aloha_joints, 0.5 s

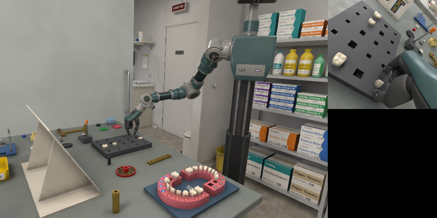R joints -37 25 52 87 59 -47 -25, 185 -612 44, 0 0 -100, 87 -49 0, 15, tips 15 26 124, 15 69 126, 7 43 74, -10 40 66, -21 39 59. Torso joints 905. Base. Camera 1257 -6 459, -92 -34 -21, -36 93 4
[-0.654, 0.442, 0.916, 1.521, 1.030, -0.826, -0.444, 0.16, 0.015, 0.026, 0.124, 0.015, 0.069, 0.126, 0.007, 0.043, 0.074, -0.010, 0.040, 0.066, -0.021, 0.039, 0.059, 0.905, 0.000, 0.000, 0.000]

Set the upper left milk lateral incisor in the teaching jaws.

[-0.648, 0.440, 0.910, 1.507, 1.030, -0.815, -0.454, 0.07, 0.015, 0.031, 0.124, 0.015, 0.061, 0.126, 0.007, 0.043, 0.074, -0.010, 0.040, 0.066, -0.021, 0.039, 0.059, 0.905, 0.000, 0.000, 0.000]
